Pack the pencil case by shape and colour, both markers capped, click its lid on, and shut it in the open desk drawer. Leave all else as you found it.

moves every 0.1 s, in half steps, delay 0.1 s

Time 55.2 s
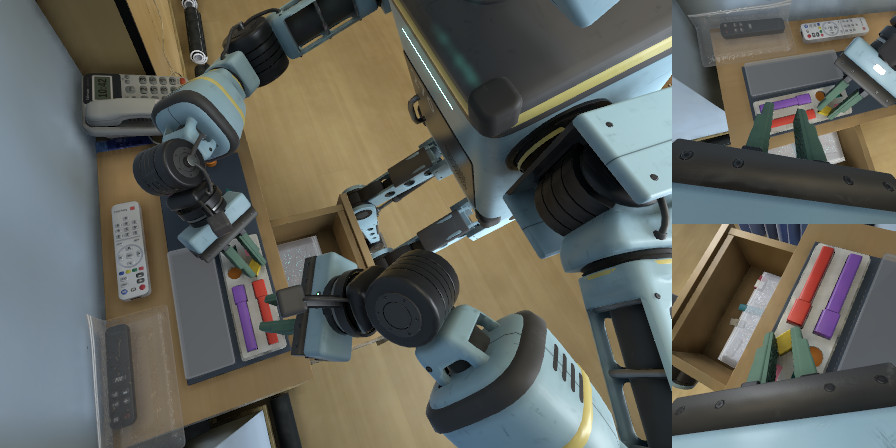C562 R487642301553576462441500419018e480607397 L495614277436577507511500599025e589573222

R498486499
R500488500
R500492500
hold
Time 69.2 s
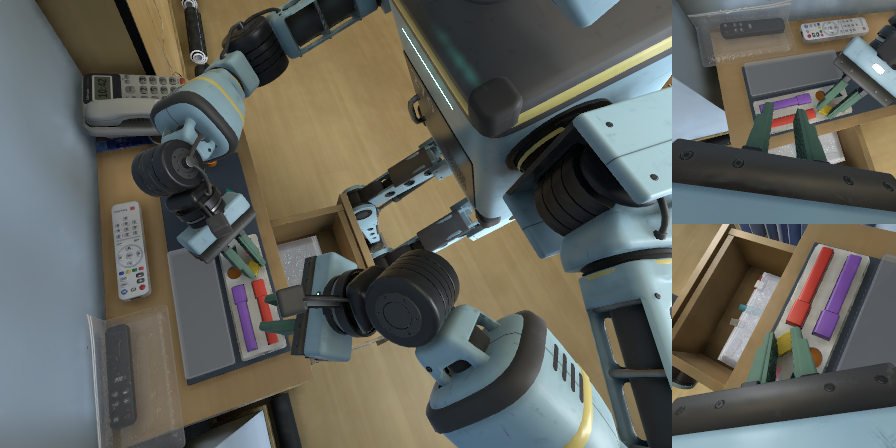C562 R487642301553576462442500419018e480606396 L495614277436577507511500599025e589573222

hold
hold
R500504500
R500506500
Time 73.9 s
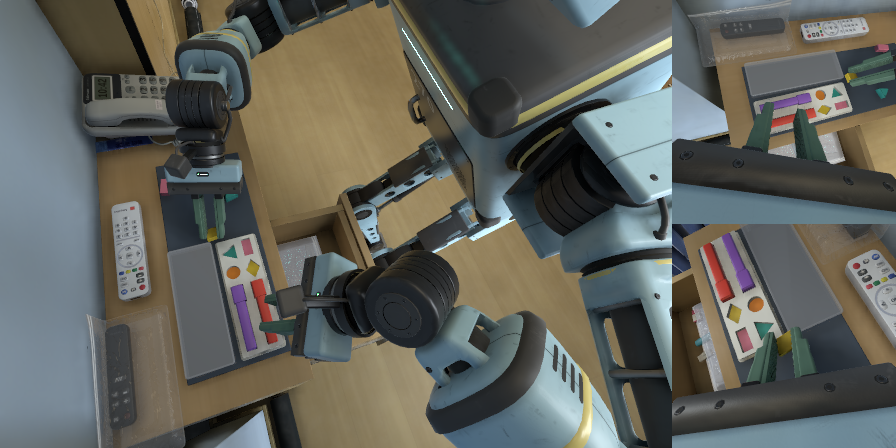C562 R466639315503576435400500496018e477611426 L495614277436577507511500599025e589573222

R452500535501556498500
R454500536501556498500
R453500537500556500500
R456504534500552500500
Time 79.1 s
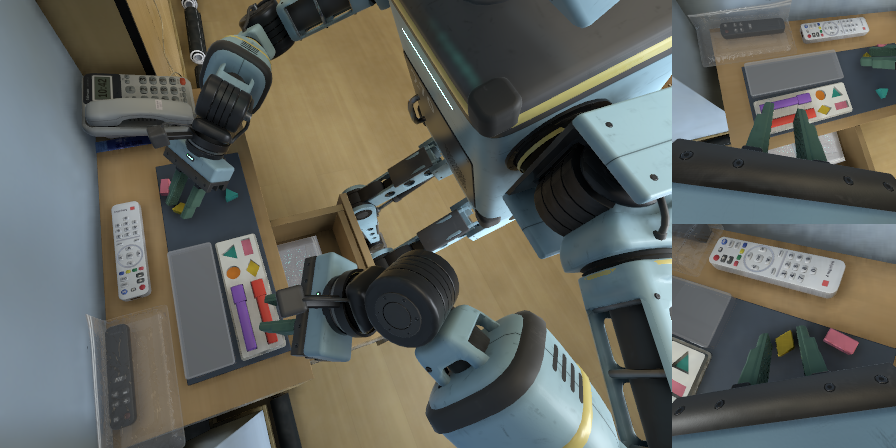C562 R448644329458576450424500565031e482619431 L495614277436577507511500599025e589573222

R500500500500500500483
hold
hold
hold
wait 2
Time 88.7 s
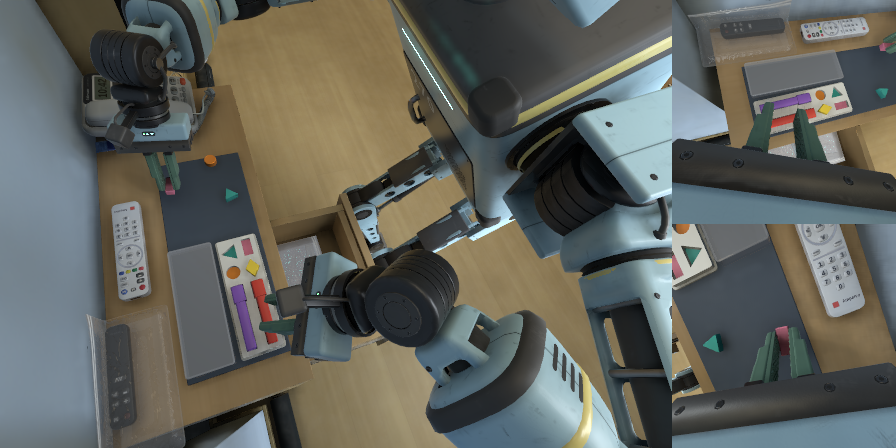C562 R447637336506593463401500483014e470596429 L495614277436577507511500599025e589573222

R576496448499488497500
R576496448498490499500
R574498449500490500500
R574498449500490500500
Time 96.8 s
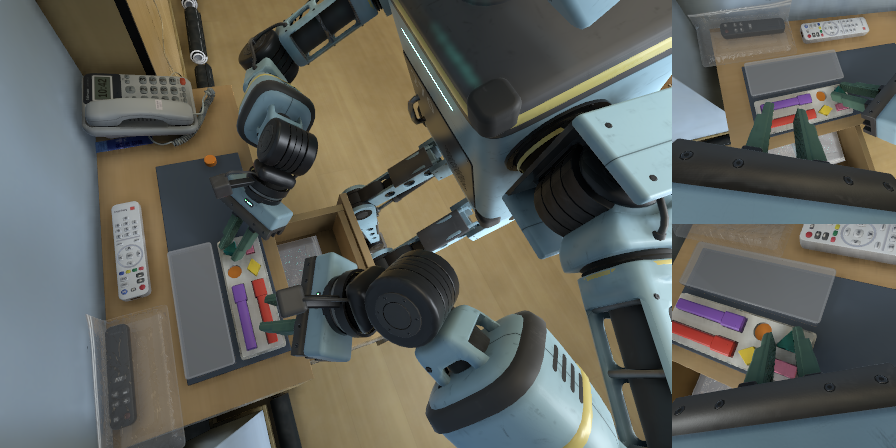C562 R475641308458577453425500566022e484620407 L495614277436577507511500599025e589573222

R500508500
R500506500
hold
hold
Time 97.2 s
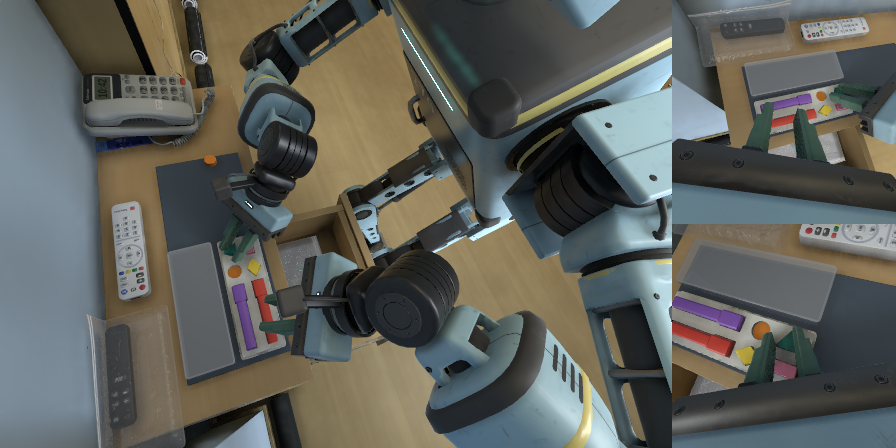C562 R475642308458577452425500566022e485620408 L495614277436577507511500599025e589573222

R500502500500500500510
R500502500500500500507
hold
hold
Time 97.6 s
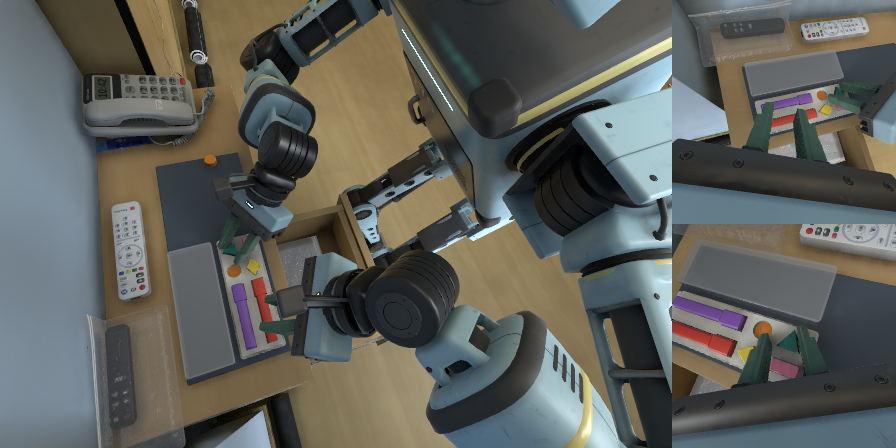C562 R475642308457577452425500566029e485620408 L495614277436577507511500599025e589573222

R499490502
R499466502
R494456521500498500500
R485466554500494500500
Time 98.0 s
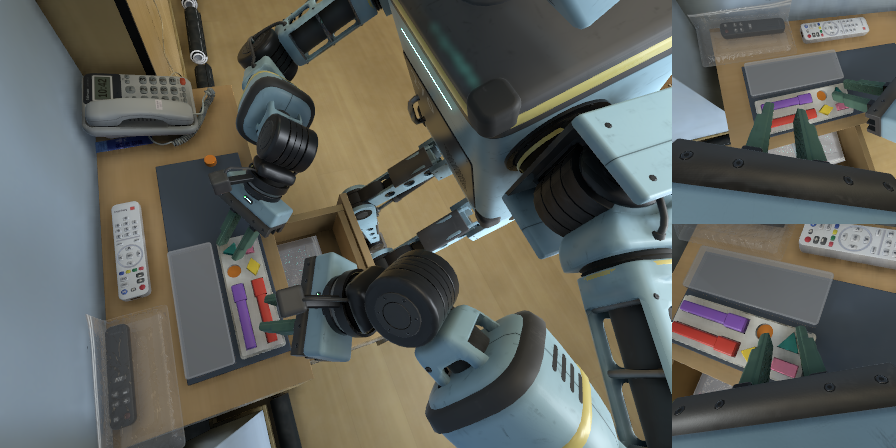C562 R475637308458577452425500566029e484619407 L495614277436577507511500599025e589573222

R478482579500492500500
R476492587500492500500
R477498586500492500500
R477500586501490498500
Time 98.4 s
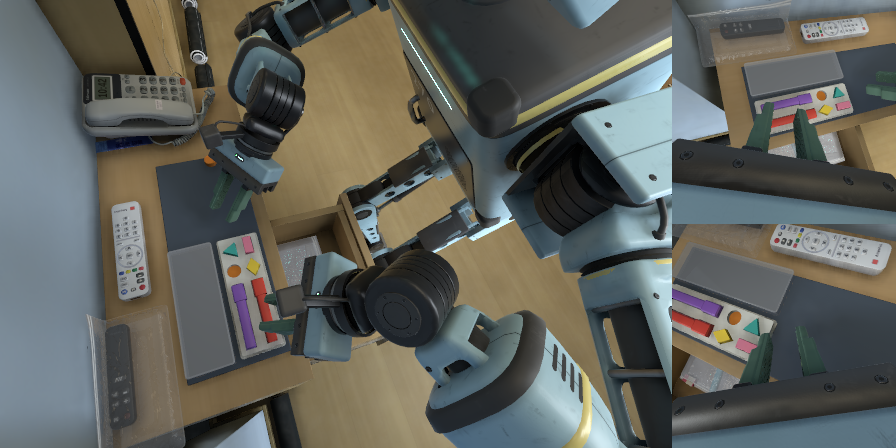C562 R470634326460577450421500562029e481618423 L495614277436577507511500599025e589573222

R477500587501490498500e502480604
R476498587500492500500e509474604
R476498587500492500500
R477500587500492500500
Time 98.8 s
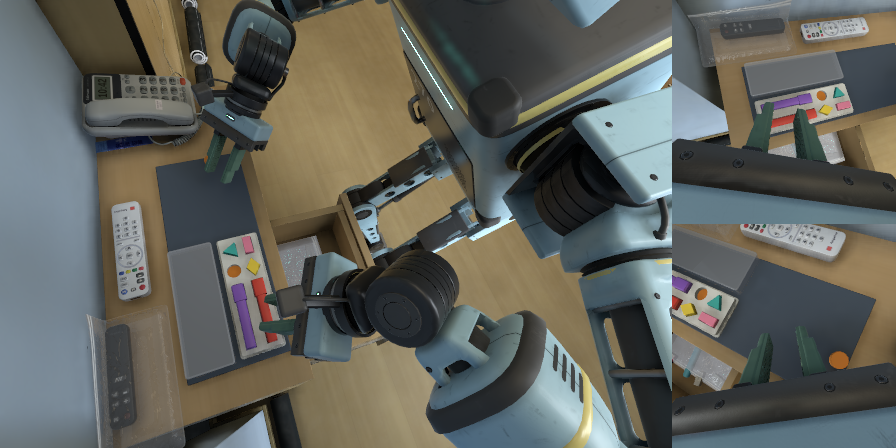C562 R465634345464577447417500556029e481614446 L495614277436576507511500599025e589573222

R479500576500492500500
R484500558502494501500
R490498537502496501500
hold
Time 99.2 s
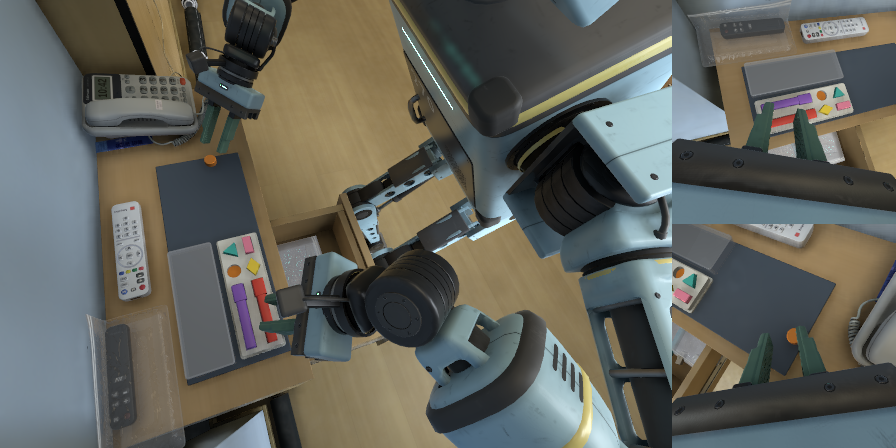C562 R460633360467577446415500552029e487608465 L495614277436577507511500599025e589573222

hold
R500502500
hold
R494506498500500500505
R486512492
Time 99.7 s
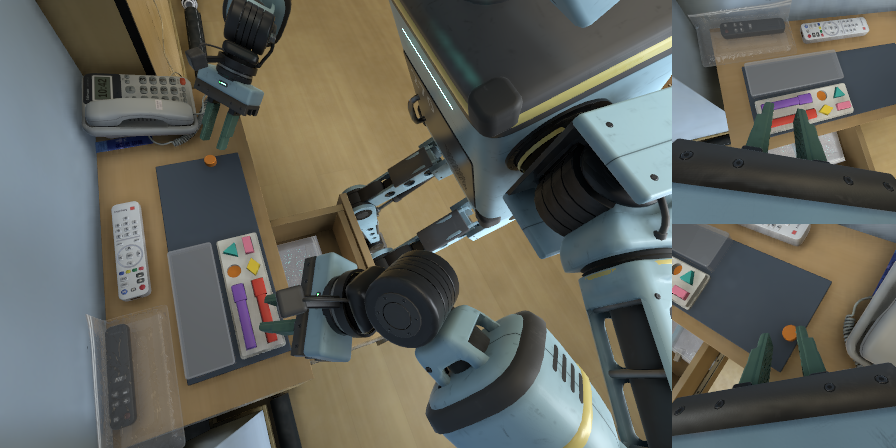C562 R460633361467577446414500551029e487607467 L495614277436577507511500599025e589573222

R483522489
R487530489
R495532490
R497530492
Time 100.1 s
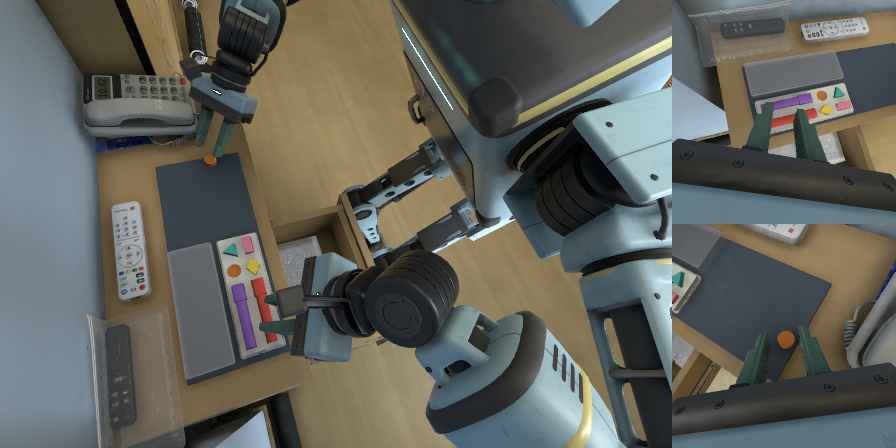C562 R457638359467577446414500551034e487609465 L495614277436577507511500599025e589573222

R496524494
R497516497
R499506497
hold
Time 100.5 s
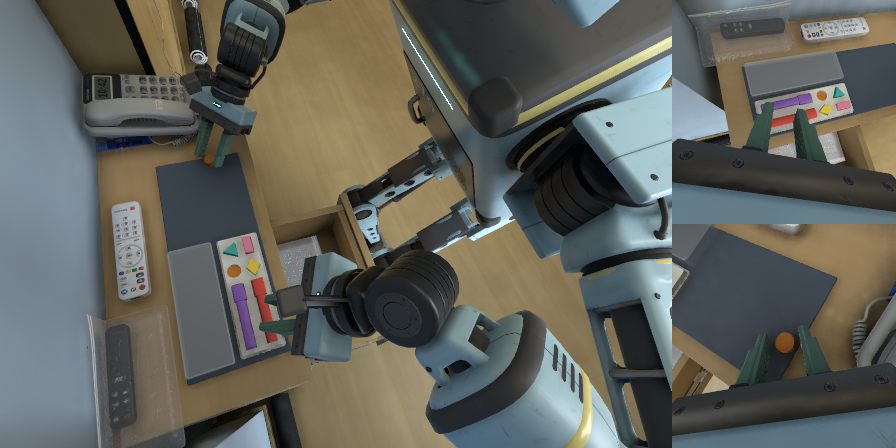C562 R457643358467577446414500551034e488612464 L495614277436577507511500599025e589573222

hold
R500500500
hold
R500500500498500499484
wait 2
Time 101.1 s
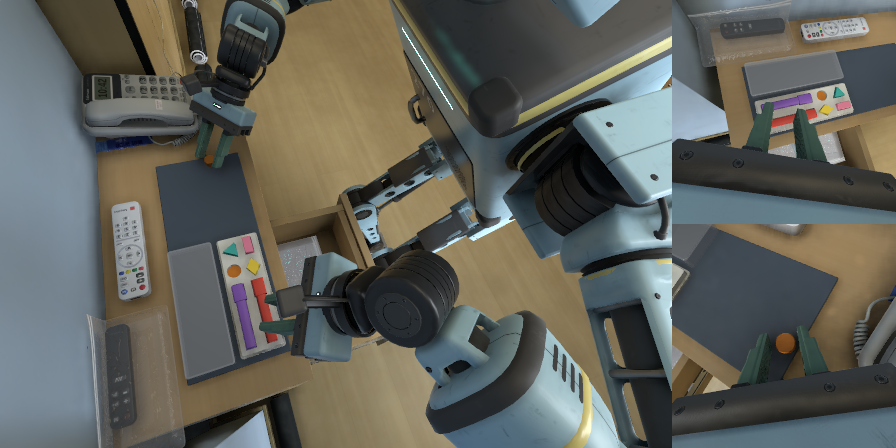C562 R457644358468577445414501551024e488612464 L495614277436577507511500599025e589573222

hold
R501488498e492488499
R501466496
R507460477
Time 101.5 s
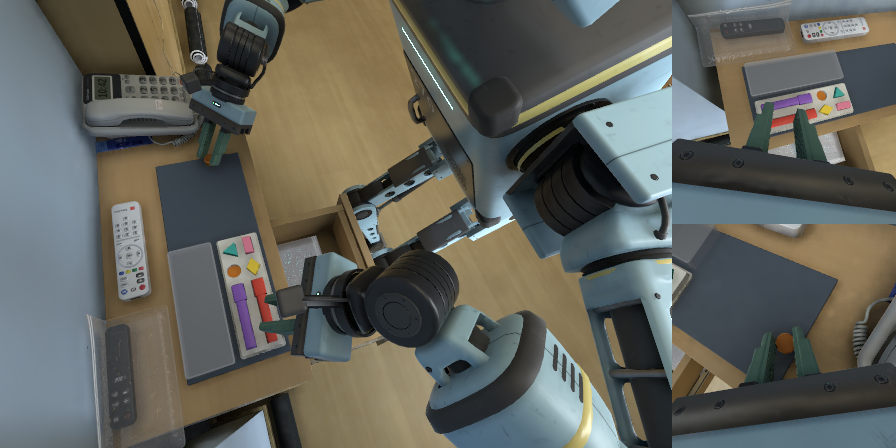C562 R457642358467577445414500551021e488611464 L495614277436577507511500599025e589573222

R517470445500502500500
R524484421
R525492413500504500500
R525494413500506500500
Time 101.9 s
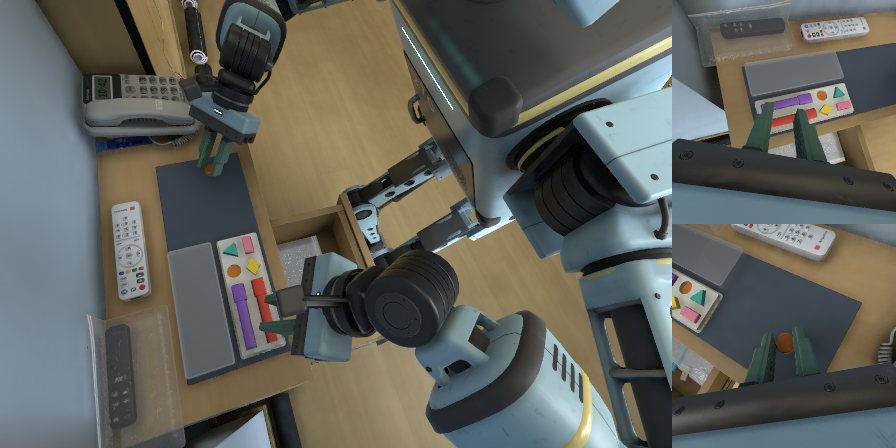C562 R461636345467577446415500552021e483612452 L495614277436577507511500599025e589573222

R527496414e485512406
R527496414500504500500e489506408
R527498414500504500500
R527498414500504500500
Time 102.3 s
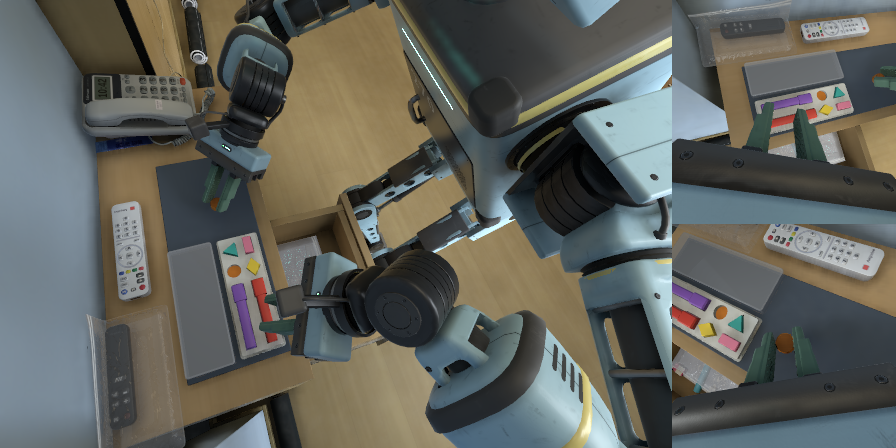C562 R467635325465577447417500556021e480616431 L495614277436577507511500599025e589573222

R527496414500504500500
R527498414500504500500
R527500414498504499500
R523510431
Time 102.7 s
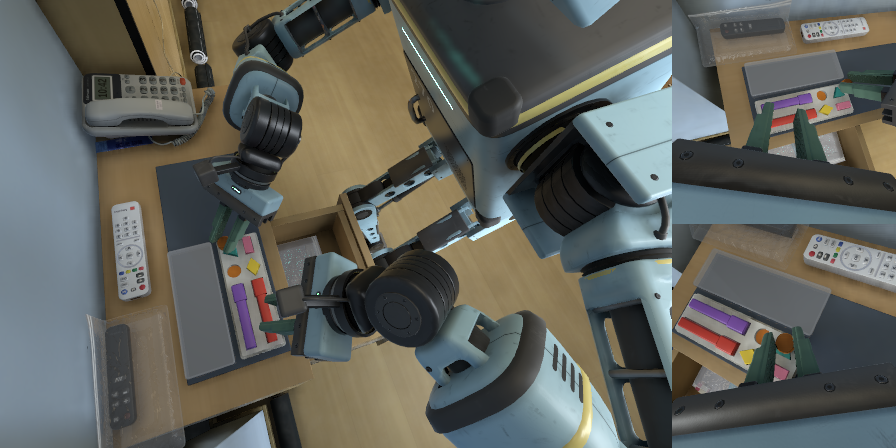C562 R473635306463578449419500558021e481616410 L495614277436577507511500599025e589573222

R513526462499502502500
R503526486
R501514496
hold
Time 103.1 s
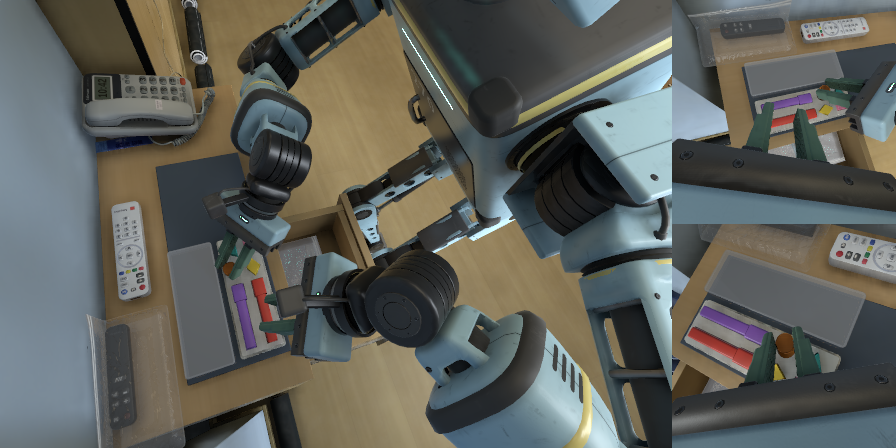C562 R475639299462577449419500559021e485617401 L495614277436577507511500599025e589573222

hold
hold
R503502503
R506506507501500498500
R505508504
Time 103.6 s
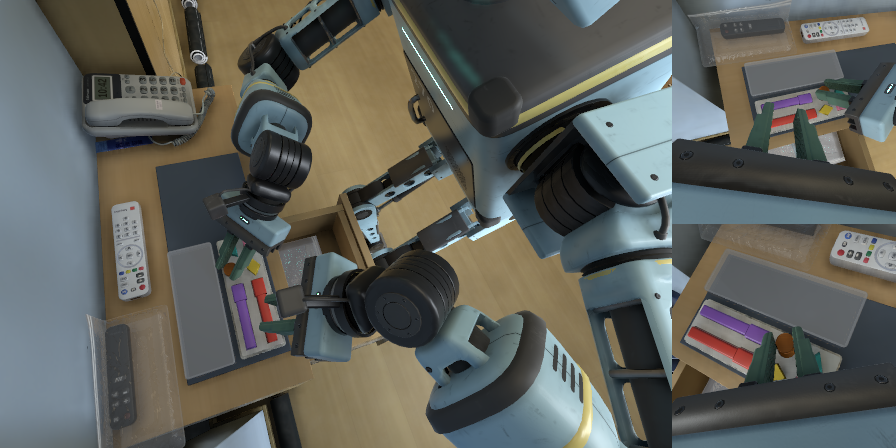C562 R475639299462577449419500559021e485618401 L495614277436577507511500599025e589573222

R502508501
R500508500
R500508500
R500508500
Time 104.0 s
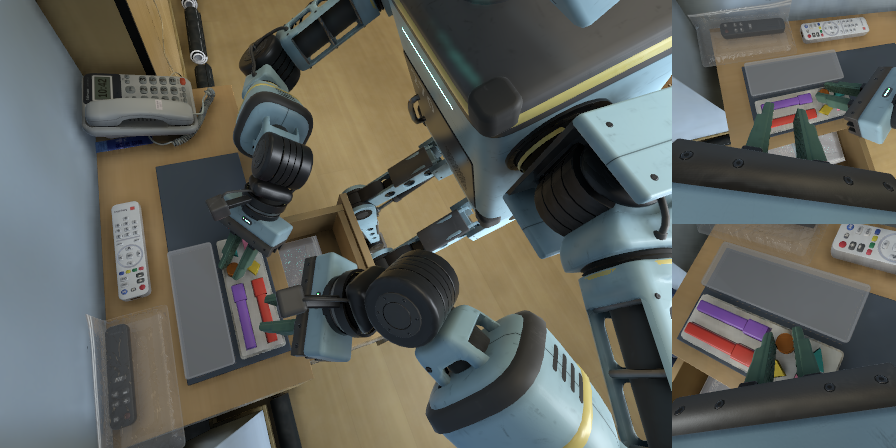C562 R476641299463577449419500559021e486618402 L495614277436577507511500599025e589573222

R500506500
R500504500
hold
hold
R500502500500500500510
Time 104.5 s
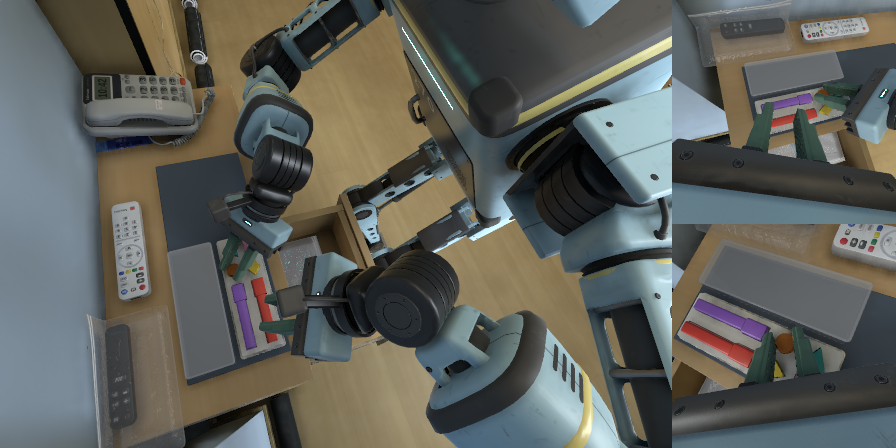C562 R476642299463577449419500559021e486619402 L495614277436577507511500599025e589573222

R500502500500500500507
R499502502
hold
R500488500
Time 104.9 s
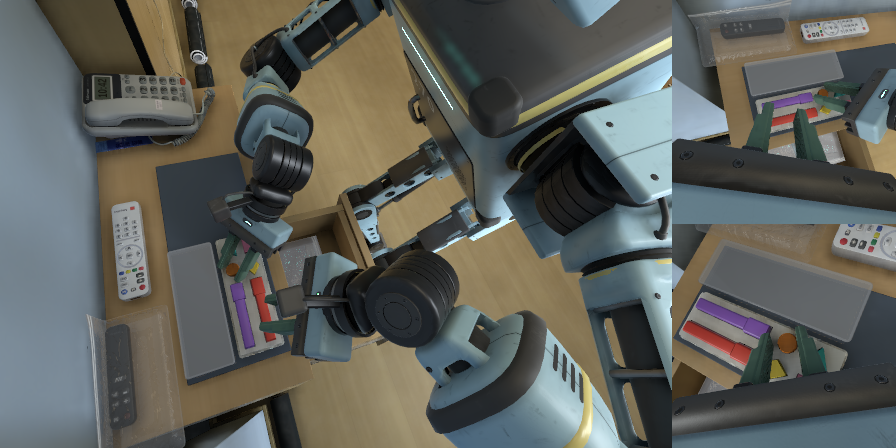C562 R476642299463577449419500559028e486619402 L495614277436577507511500599025e589573222

R498464499500498500500
R494452489497484501500
R487460473497462501500
R479472466497448501500
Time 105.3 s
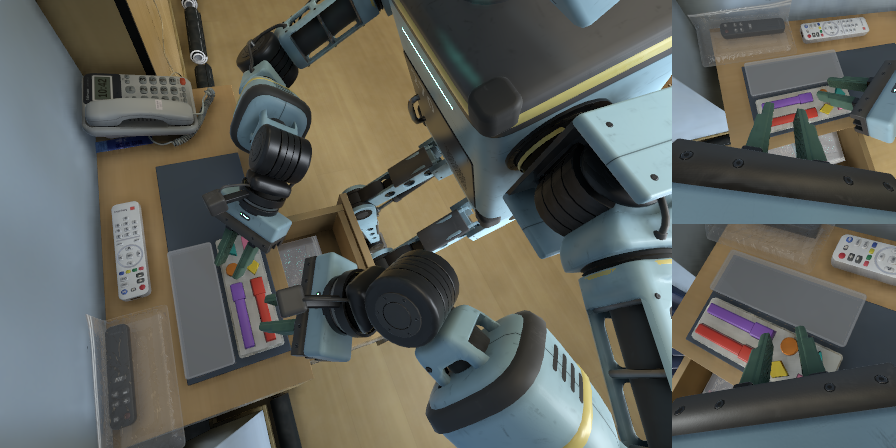C562 R476636298465577446416500555028e484616401 L495614277436577507511500599025e589573222

R477480465497446501500
R479486466496446500500
R481486467496444500500
R480488469495444502500
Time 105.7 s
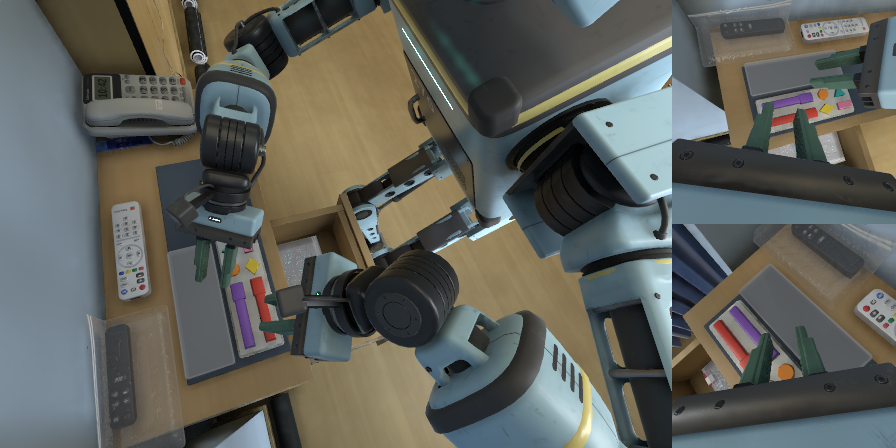C562 R471632291489576436402501518028e479608402 L495614277436577507511500599025e589573222

R480488469495446502500
R483490472497452501500
R486492480497462501500
R492496488497476501500
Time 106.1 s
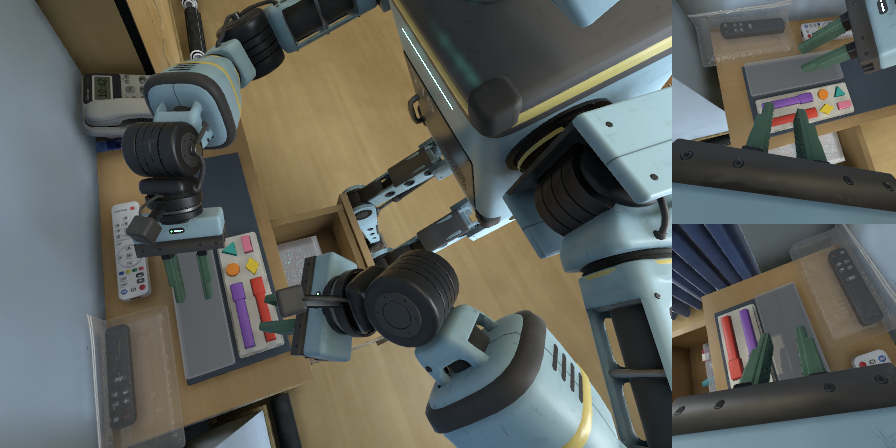C562 R467629284516574434403501478028e478601394 L495614277436577507511500599025e589573222

R497498497500490500500
R500500500
hold
hold
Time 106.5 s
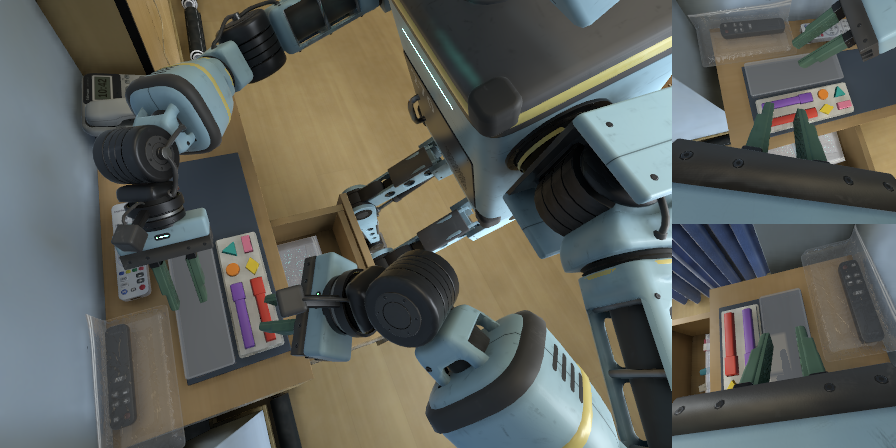C562 R466628283523573436406501467028e479599390 L495614277436577507511500599025e589573222

R500508506499500502540
R500516511499500502540
R501518509500502500540
R501518503500500500536
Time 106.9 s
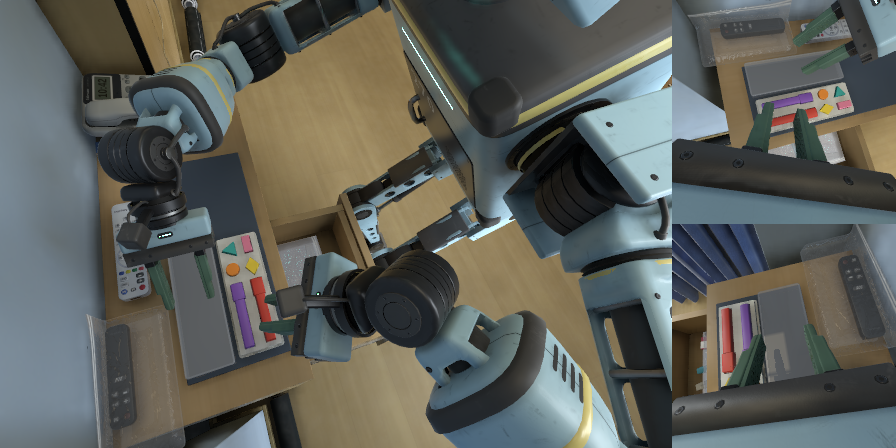C562 R466630284522573436406500467054e479600392 L495614277436577507511500599025e589573222

R500518500500500500500
R500520500
R500528500
R498536499
